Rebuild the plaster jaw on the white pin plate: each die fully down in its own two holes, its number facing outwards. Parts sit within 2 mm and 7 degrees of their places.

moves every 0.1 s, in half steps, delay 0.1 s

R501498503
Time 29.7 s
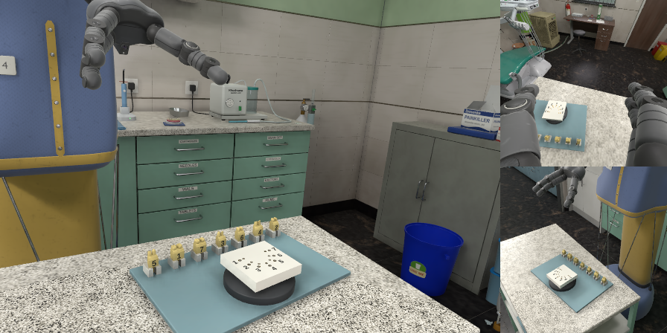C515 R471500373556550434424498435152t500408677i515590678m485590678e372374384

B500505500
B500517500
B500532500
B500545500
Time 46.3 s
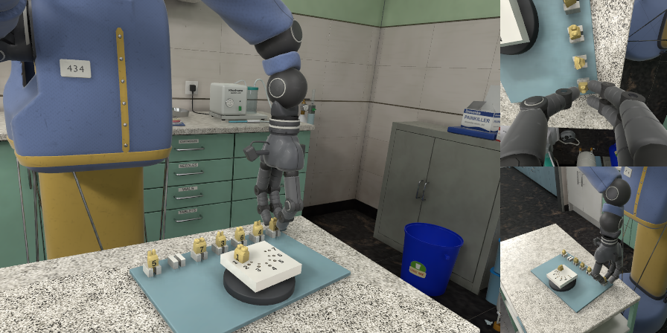C515 R520571420502600498456503590011t500483676i515516678m485516678e438427375

R499498502498496499500m500496500
R499500502498496499500t500499500i500500499m500496500
R499500502500496500500m500496500
Rm500496500
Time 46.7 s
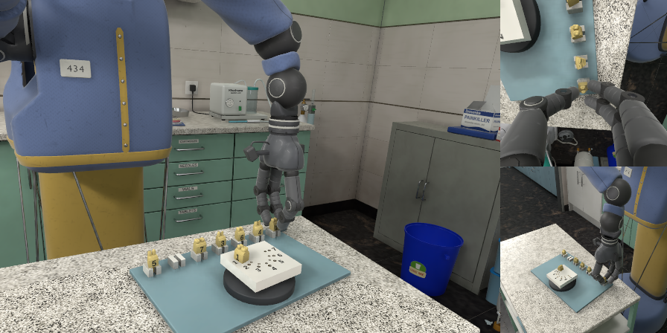C515 R520571420502600497454504589010t500481677i515516678m485511678e438427376

Rm500496500
Rt500503499i500499500m500499500
Rt500506498i500496499m500498499
Rt500509497i500494498m500496498
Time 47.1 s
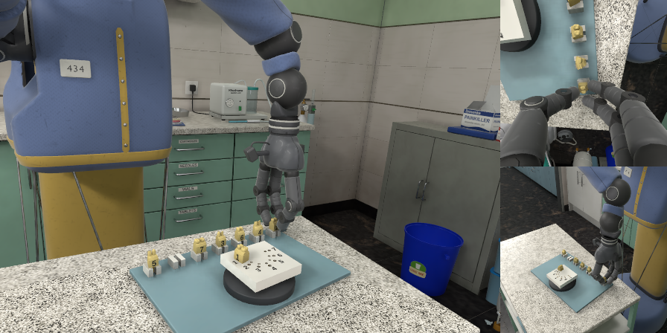C515 R520571420502600497454503588008t500482676i515516678m485508678e438427376

Ri500493498
Ri500492498
R497496501i500491497m500498499
hold
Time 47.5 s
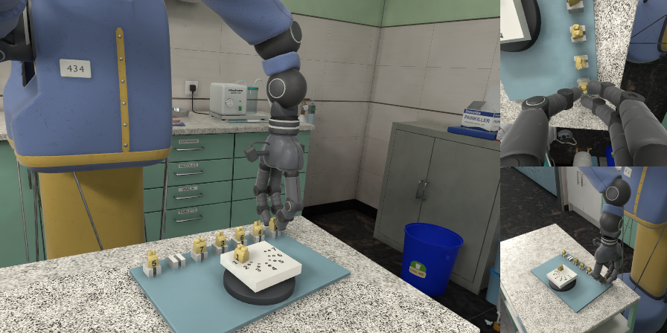C515 R520571420502600497454503588003t500485676i515516678m485505676e438427376

hold
R499488502
R500476500
R499460497500502500500
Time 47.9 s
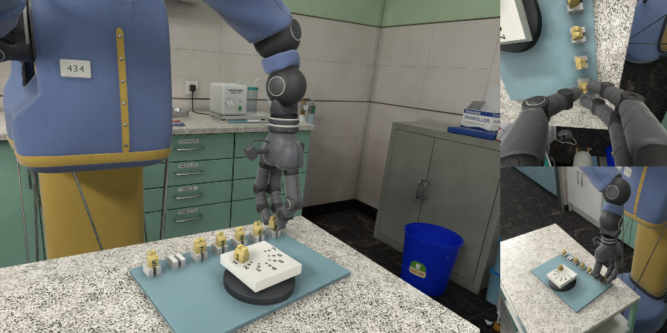C515 R520569420502600497454503588002t500485676i515516678m485504676e437425376

R496448492500508500500
R491442471501522503500e468474489
R485446451501540503500e460480476
R481456426503558503500e451498458
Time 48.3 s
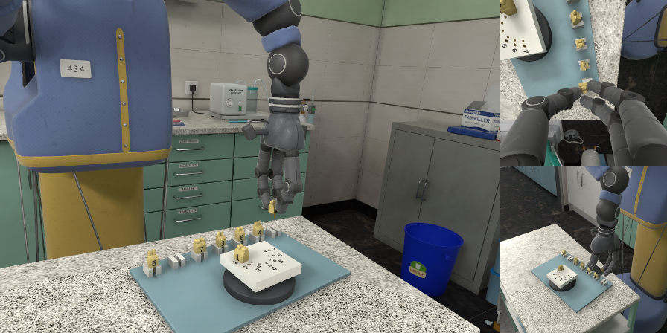C515 R518558414501600498469503595002t500485676i515516678m485504676e430420373

R478468410505568504500e447512446
R473484398505578504500e443528438
R470494395505582504500e440536435
R470500395506582502500e439540437
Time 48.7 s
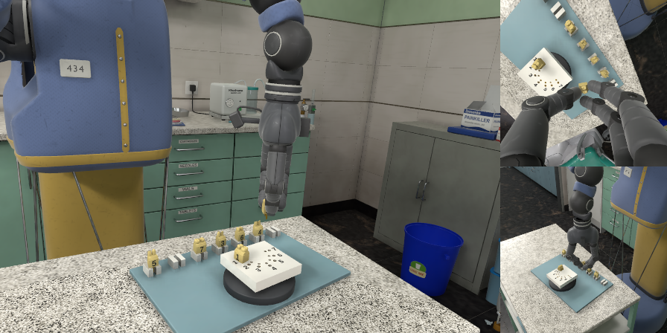C515 R513554396498600502517499599002t500485676i515516678m485504676e421422364

R472498402504578501500
R476500416504566501500
R481502432502554501500
R490504454500536500500
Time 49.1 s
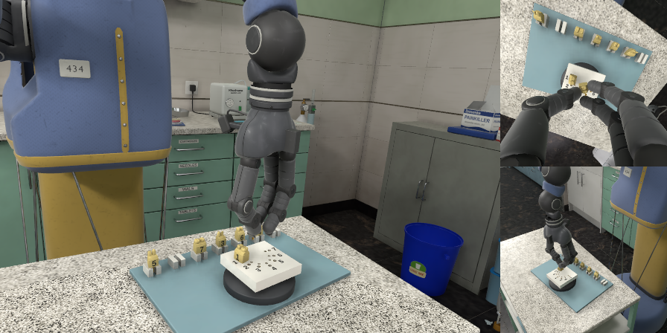C515 R507554375500600507565495576002t500485676i515516678m485504676e407430351

R495502477500520500500
hold
R500498500i500490496
hold
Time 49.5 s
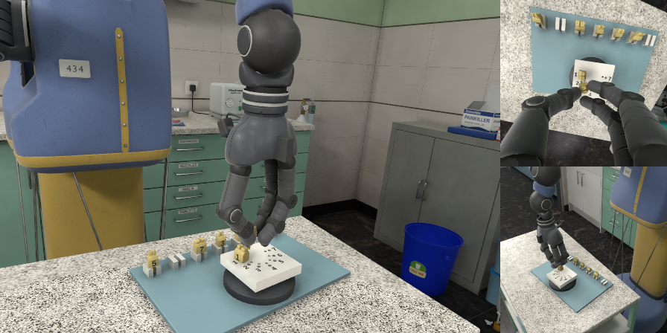C515 R506555370501600507574495567002t500485676i515516678m485504676e403433347

hold
hold
R501500503498500499500
R503504503496500499500
R502508505496498499500
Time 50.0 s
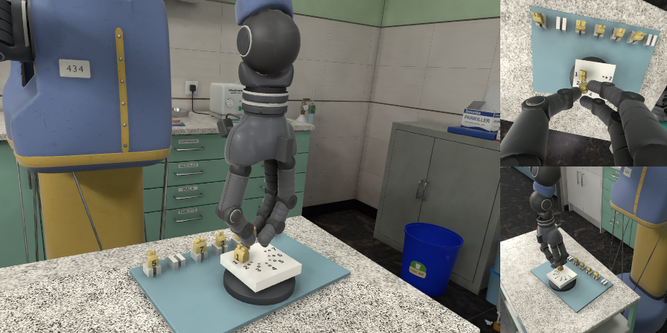C515 R506555370501600507574495567002t500485676i515515678m485504676e403433347

R501510504
R501508503
R501508503
R501508504
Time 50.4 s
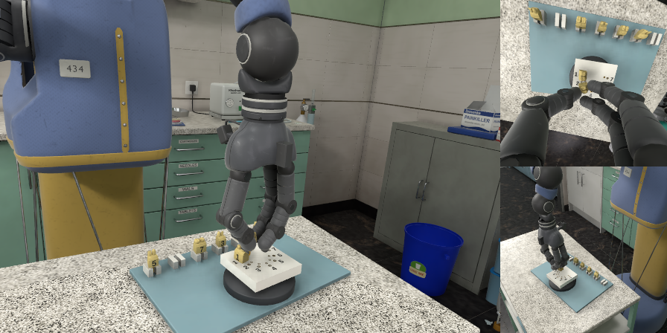C515 R506558370501600505574495568002t500485676i515515678m485504676e404434347

R501510504
R501510504
R501508503e506504502
R501506503
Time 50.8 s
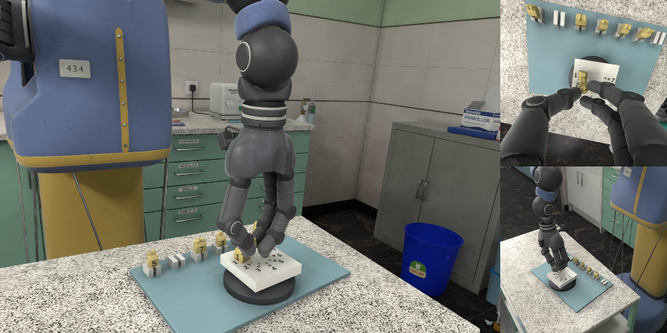C515 R506560370501600505574495568002t500485676i515515678m485504676e404436347

R501504503
R499504504
R499502502
R501504503
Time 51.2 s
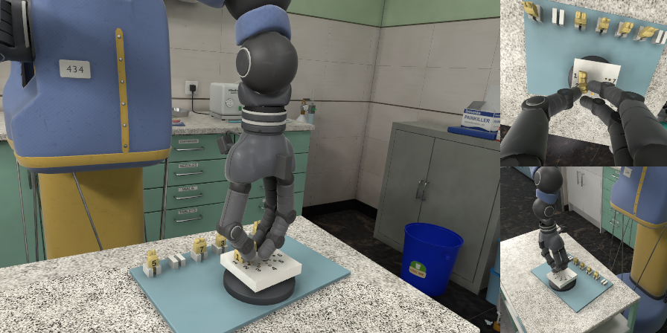C515 R506561370502600505574495568002t500485676i515515678m485504676e405436347

R501504503
R501506504
R499506502
R499506502t500505499i500489496
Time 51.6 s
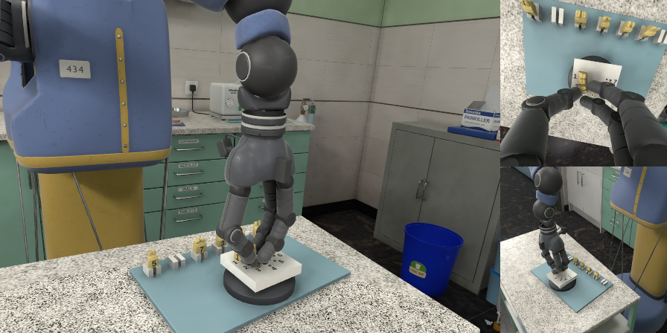C515 R506563370501600505574495568002t500485676i515515678m485504676e405437347

R501504503
R501502504
R501502504
hold
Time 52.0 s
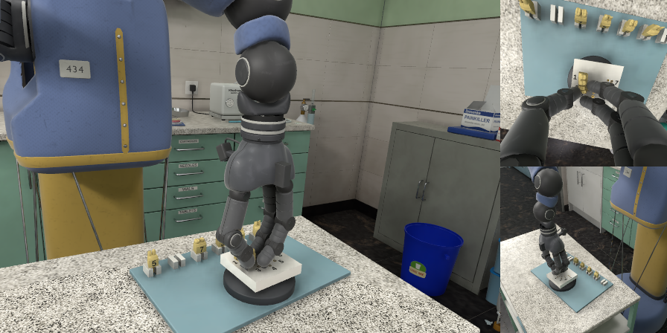C515 R506564370501600505574495568003t500484677i515515678m485504676e405438347

R501498503
hold
hold
hold
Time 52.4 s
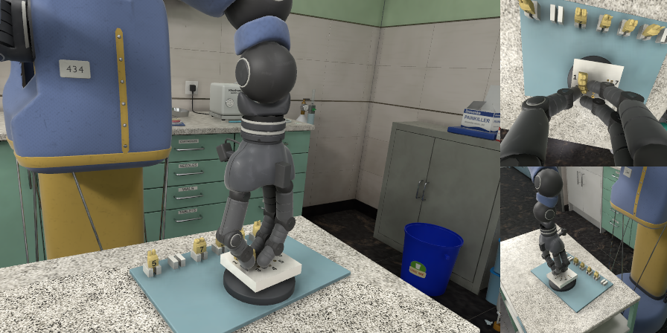C515 R506564370501600505574495568003t500484677i515515678m485504676e405438347

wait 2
Ri500491496m500499500
R501498503498498499500t500503499i500495498
R501498503498496499500t500499500i500501500m500501500
Rt500498500i500502500m500502500
Rt500497500i500502500m500504500
Rt500496500i500503500m500505500
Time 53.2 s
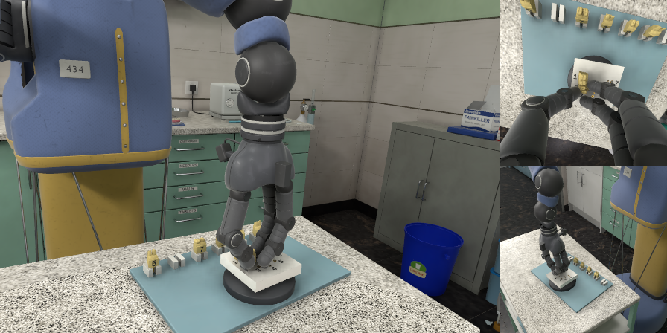C515 R507564370502600504572496569005t500483677i515517678m485504675e405437347

R499498504
Rt500499500i500501500m500508501
R501490503i500499500m500507501
R501480503t500499500i500501500m500507502
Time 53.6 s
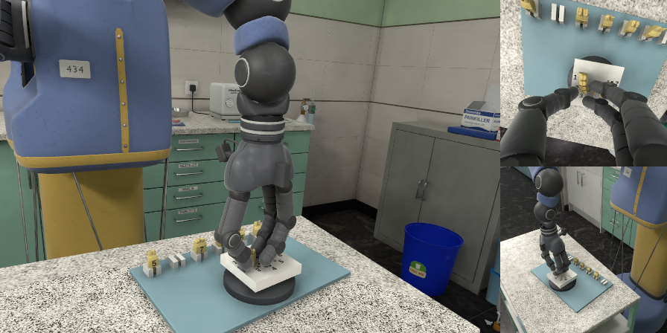C515 R506564370502600504572496569013t500479677i515519678m485511676e405437347

R501468504t500498500i500502500m500507502
R498458506500496500500
R495458515499484502500m500504501
R490466528497468501500
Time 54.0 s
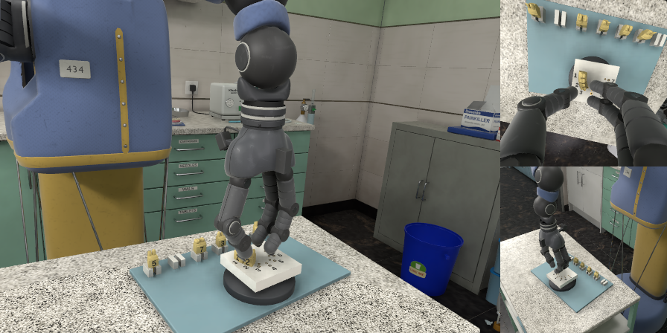C515 R506558371502600504572496570019t500478677i515520678m485518678e404434347

R485480544497452501500e506466519
R479490554497438501500m500501500e512462525
R476496564496426501500
R472498569494420500500
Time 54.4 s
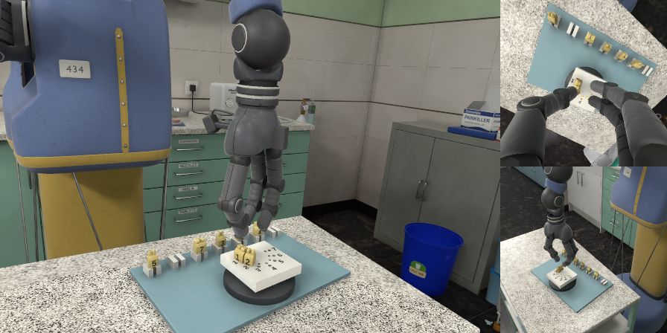C515 R503554379500600503545498589020t500478677i515521678m485520678e405426352

R470504568496420501500
R471512566496424499500e512476521
R476524559496432499500e512486515
R479530550498442499500e514498509
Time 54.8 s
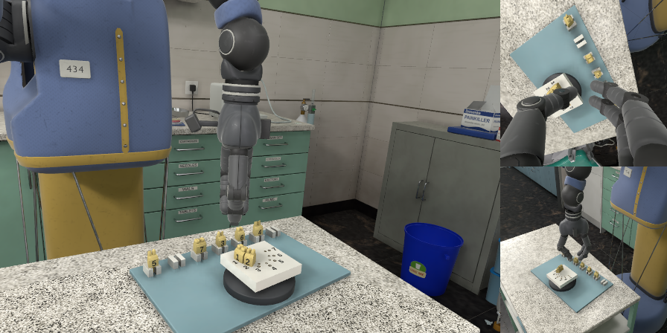C515 R497555392500600498488502599021t500478677i515521678m485521678e407419357

R486530535500462500500e512508502
R494524519501480498500
R497514509500492500500
hold
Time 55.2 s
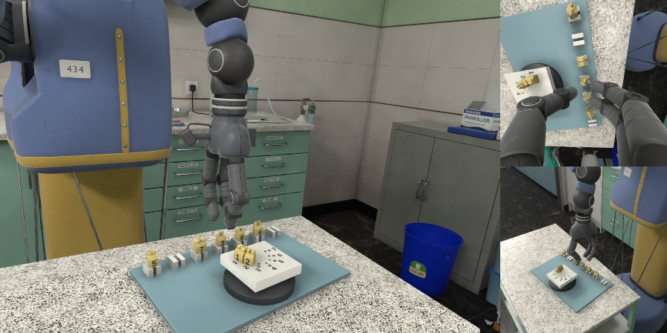C515 R493562400502600497457503590021t500478677i515521678m485521678e410419358

R501498503500500500500
R501498503
hold
R501502503
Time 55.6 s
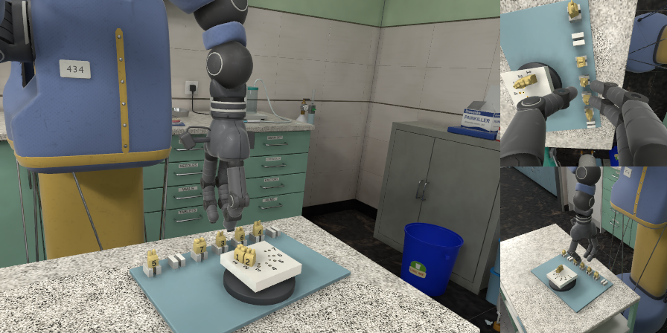C515 R493562400502600497457503590021t500478677i515521678m485521678e410419358

R501510503
R501520503
R501526503
R501528503
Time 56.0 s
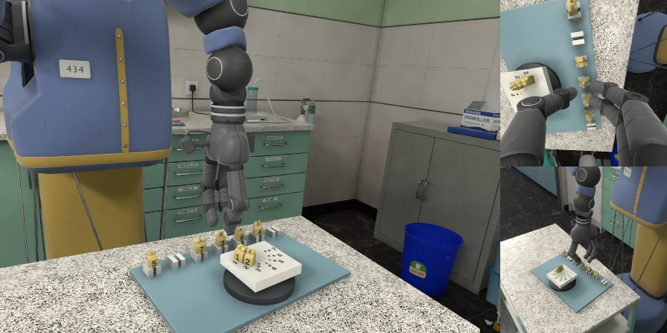C515 R493566400502600497457503590021t500478677i515521678m485521678e411422358

R501526503t500502500i500498500m500498500
R501518503t500505500i500495500m500495500
R499512502t500505500m500495500
R499504502500498500500t500505500i500495500m500495500
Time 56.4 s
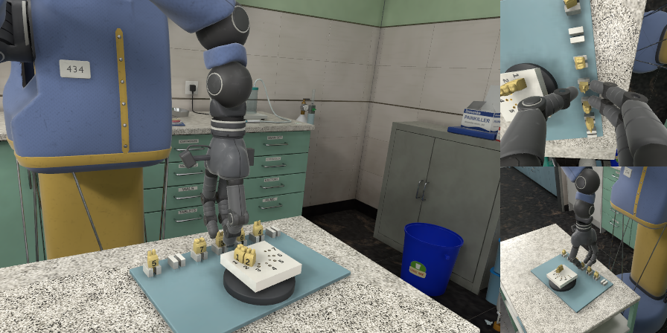C515 R494571400502600497457503590015t500481677i515518678m485518678e413426357

Rt500505500i500495500m500495500
R501498503498496499500t500500499i500499500m500495500
R501498504498496499500t500499500m500494500
R501498504500496500500i500500499m500494499
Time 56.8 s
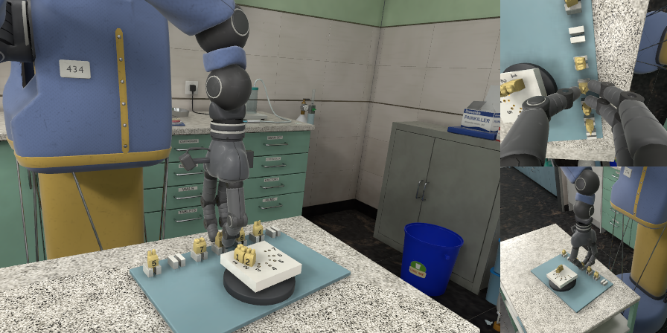C515 R493571400502600497456503590009t500483677i515516679m485513678e413425357

R501498503500496500500t500503499i500497499m500499499
Rt500507497i500494498m500498498
Rt500510496i500492497m500497498
Ri500492497
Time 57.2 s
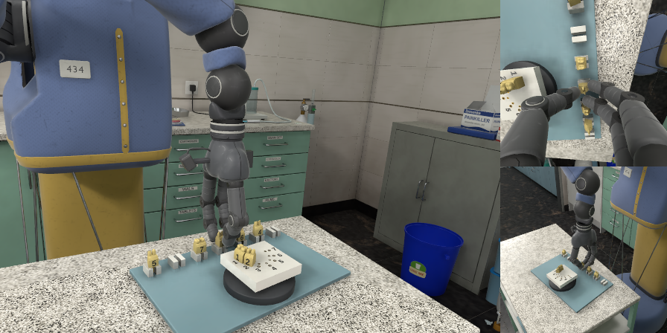C515 R493571400502600497453504588005t500484676i515516678m485508677e413425357

Ri500491497
Rt500506498
R501492503e499494502
R501480503e494486504
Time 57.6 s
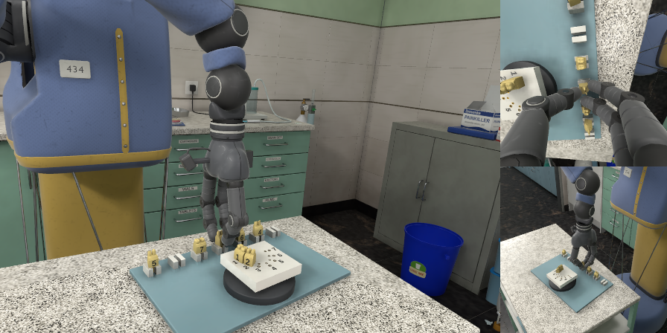C515 R493571400502600497453504588003t500486676i515516678m485506676e413425357

R503464499500502500500e488480504
R504452495502508501500e480478502
R515444474501526503500
R530444449503550503500
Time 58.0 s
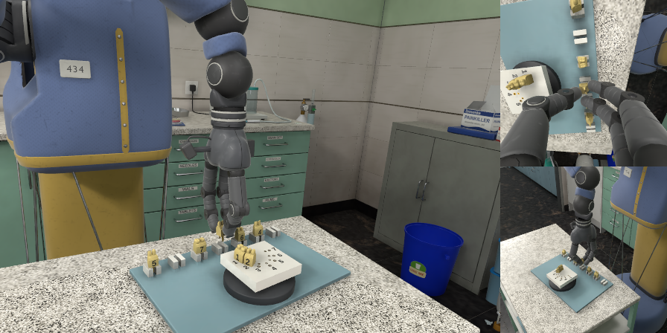C515 R494563399502600498458503591003t500486676i515516678m485506676e409419358

R546452427505570504500
R551466412508582503500e493528478
R552482410508584503500e498540476
R547494417506578500500e502548475
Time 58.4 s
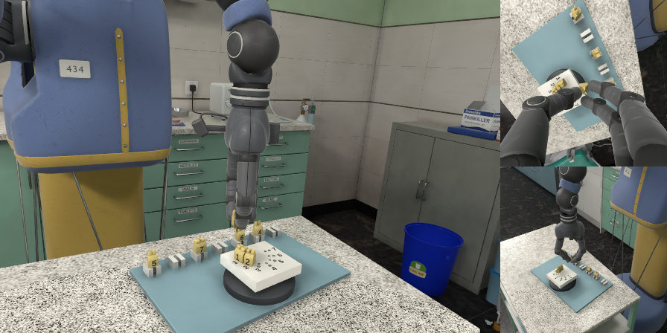C515 R502555385500600502501498600003t500486676i515516678m485506676e407422355

R535502440504560499500e503542480
R520502465502536501500
R510502489500516500500
R504500499
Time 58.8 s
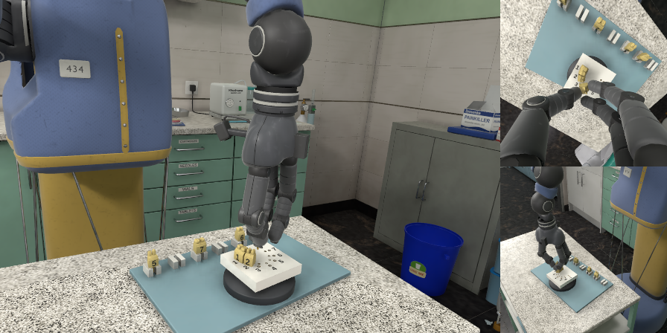C515 R510555370500600507545494589003t500486676i515516678m485506676e407429351

hold
hold
hold
R501500503
R501502503
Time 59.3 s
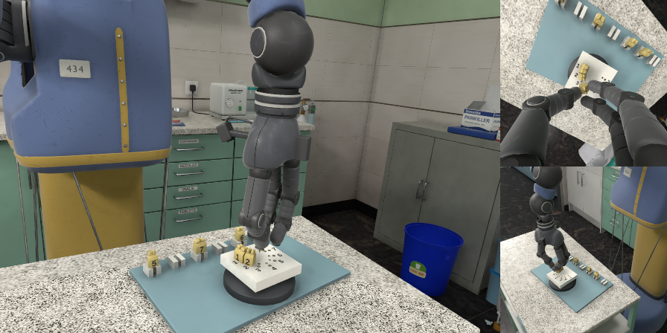C515 R510555370501600506546494588003t500486676i515516678m485506676e407430351

R501506503499498502500
R501508503
R502510505500498500500
R501510504500498500500
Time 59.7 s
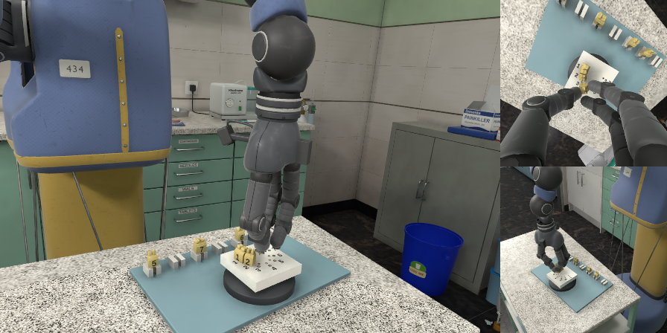C515 R510557370500600506546495589003t500486676i515516678m485506676e409431351

R499510502i500489496m500499500
R501510503
R501508503
R501508503
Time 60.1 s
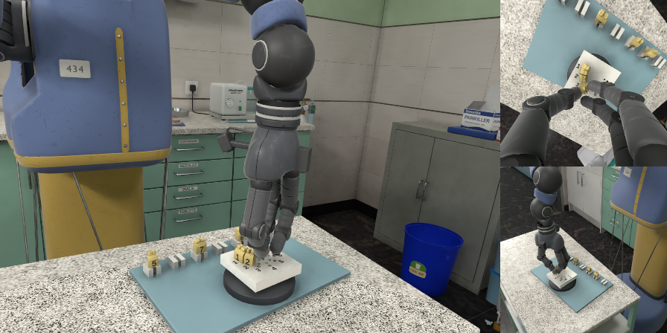C515 R510559370500600506545495589003t500486676i515516678m485505676e409433351

R499506502
R499506504
R501504503
R501502503
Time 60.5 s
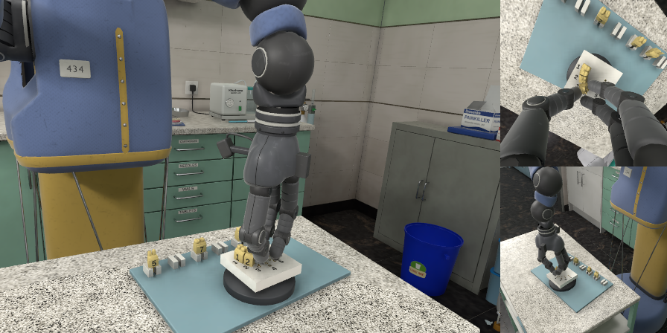C515 R510561370500600506545495589003t500486676i515516678m485505676e409434350

R501502503
R499504502
R499504502
R501504503
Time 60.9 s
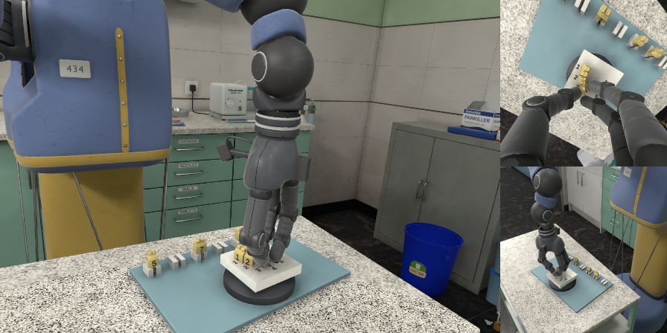C515 R510562370500600506545495589003t500486676i515516678m485505676e410435350

R501506504
R501506504
R499504502
R499502502
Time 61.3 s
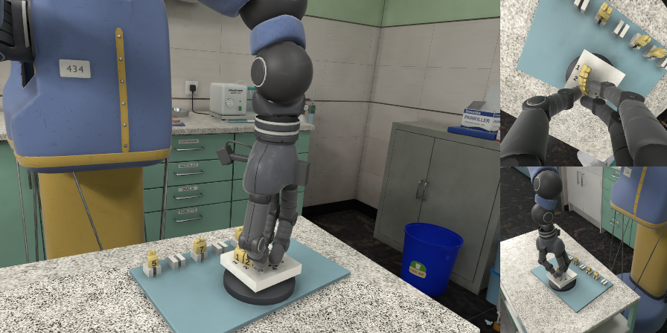C515 R510564370500600506545495589003t500486676i515516678m485505676e410436350

hold
R501500503
hold
hold
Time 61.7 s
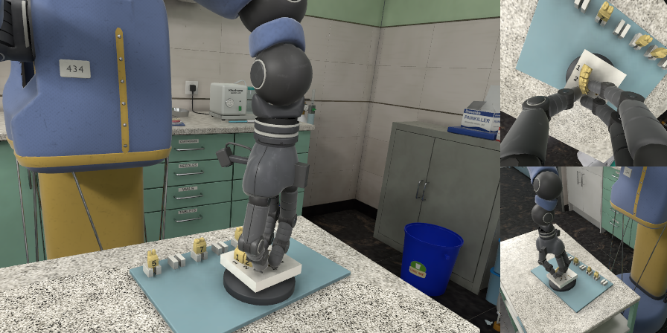C515 R510564370500600506545495589002t500486676i515516678m485505676e410436350

R501498504500498500500t500505499i500490497
Rt500502500i500496499
R501500503500498500500t500500499i500501500
Rt500498500i500502500m500502500
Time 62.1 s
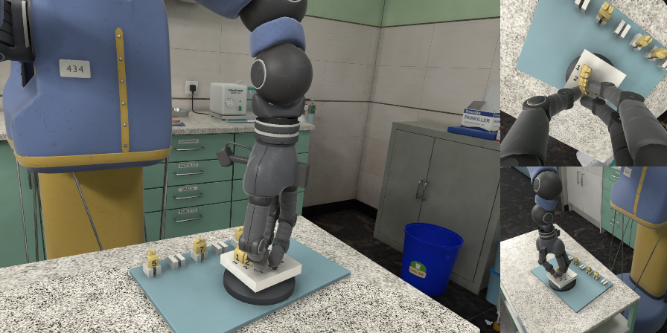C515 R510564370500600506544495590003t500485676i515516679m485505676e410436350

Rt500497499i500502499m500504500
Rt500495500i500503499m500505500
hold
R499490502i500501500
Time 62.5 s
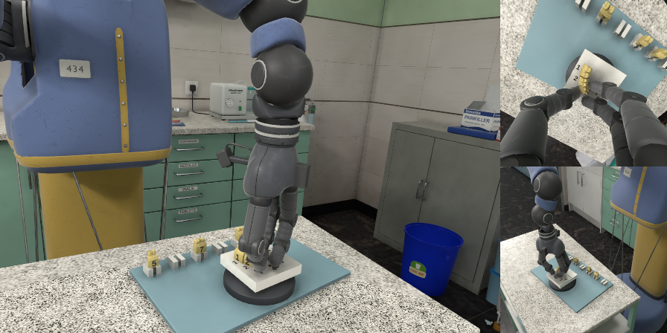C515 R510565370500600506544495590009t500483675i515520678m485509676e410436350

R499480502t500495501i500501500m500503500
R500466506500498500500t500497501m500509501e499478510
R501456511498496499500m500509502
R503456528497486501500m500507502
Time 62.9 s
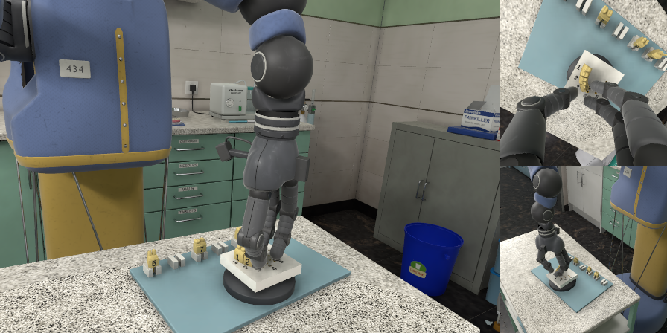C515 R510560370500600506543495590017t500478676i515521678m485515676e409431351

R503466554497470501500m500504501
R505478584496452501500
R504490605494440500500e538464543
R502502617492434497500e545468547
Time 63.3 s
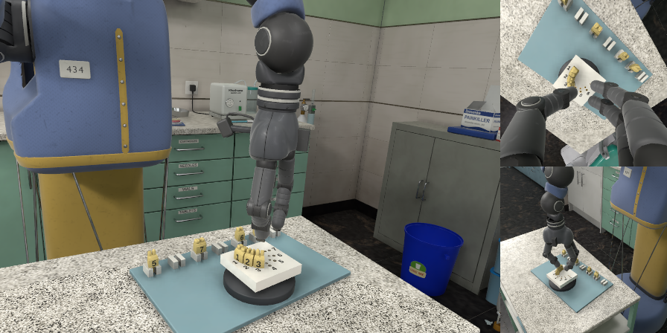C515 R511554383499600503517497598020t500478676i515521678m485520678e414423359

R502514619494432498500e548476546
R501524608495438496500e548490540
R503534592497446497500e544502532
R501532566499462497500
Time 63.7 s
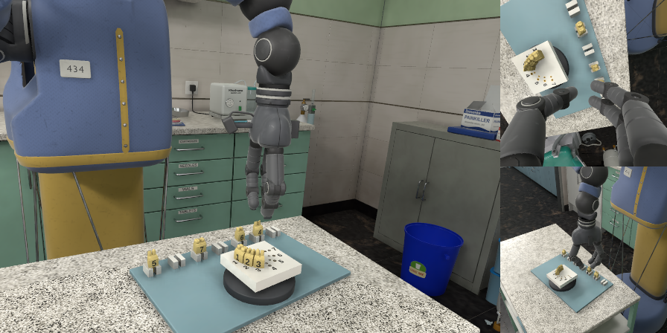C515 R511558407501600497470503595021t500478676i515521678m485520678e425420368

R500524538501480498500
R499512515501492498500
hold
R499500502
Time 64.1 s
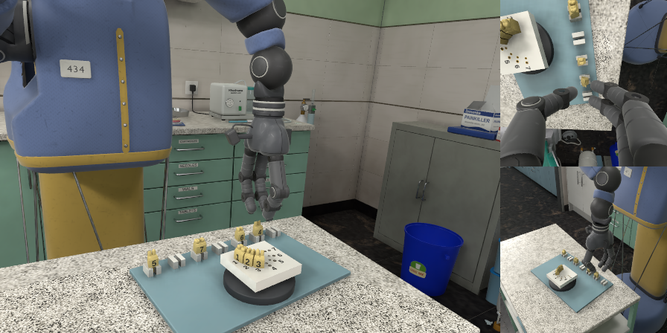C515 R511563413502600497457504590021t500478676i515521678m485520678e427421369

hold
hold
R501502503
R501510504
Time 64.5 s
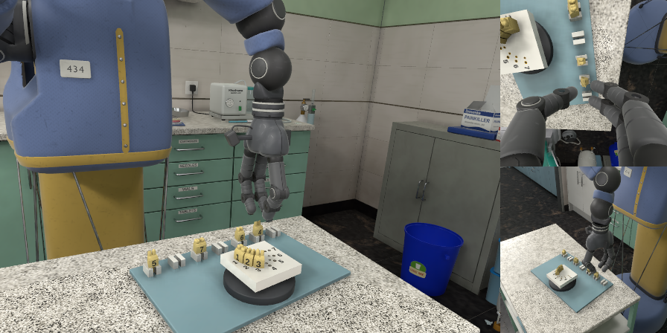C515 R511563413502600497457503590021t500478676i515521678m485520678e427421369

R499520504
R499526502
R499526502
R501524503t500501500i500498500m500499500
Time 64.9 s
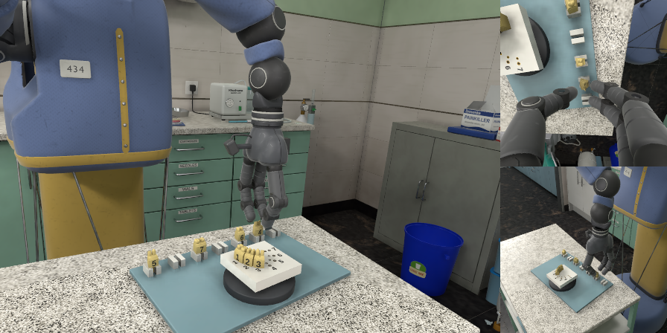C515 R511568413502600497457503590021t500478676i515521678m485520678e429425368

R501518503t500504500i500495500m500496500
R499510502t500504500i500495500
R499504502t500504500i500495500m500496500
R499500502500498500500t500504500i500495500m500496500
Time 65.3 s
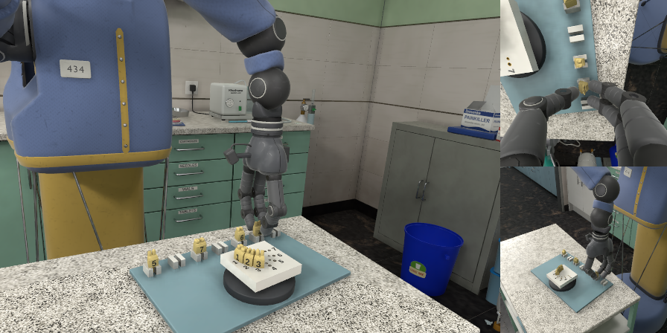C515 R511571414502600497457503590013t500481676i515517678m485517678e430427368

R499498502500496500500t500499500i500499500m500496500
R499498502500496500500t500499500m500496500
R499498502499496502500m500496500
Rm500496500
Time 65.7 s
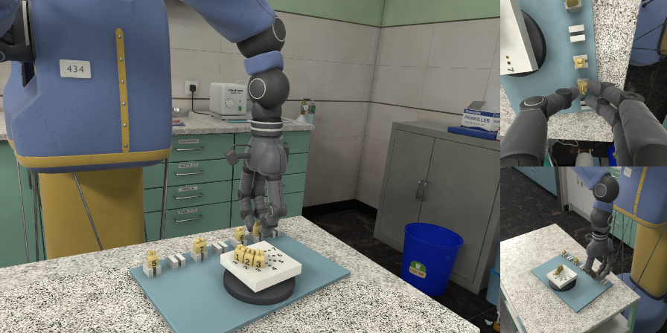C515 R511571414502600498455503589011t500481677i515516678m485512678e430427368

R501498503498498499500m500496500
Rt500501500i500498499m500501500
Rt500504498i500496498m500499499
Rt500508497i500494498m500497498
